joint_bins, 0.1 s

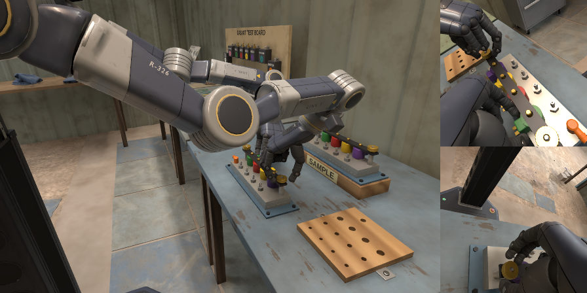R joints 4 59 -32 30 53 -113 -133, 502 -123 84, 0 0 -100, -86 51 0, 28, tips 15 25 124, 24 69 125, 6 68 125, -10 40 66, -21 39 60. L joints 0 64 -54 16 -93 89 91, 526 46 59, -25 5 -97, 20 98 0, 16, tips 16 -24 124, 16 -67 126, 7 -43 68, -10 -40 61, -21 -38 56. Torso joints 634. Base. Camera 192 -609 425, 28 87 -41, 94 -32 -5

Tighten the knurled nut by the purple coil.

128 128 128 128 128 128 128 76 128 128 128 128 128 128 128 128 128 128 128 128 128 128 128 128 128 128 128 128 128 128 38 128 128 128 128 128 128 128 128 128 128 128 128 128 128 128 128 128 128 128
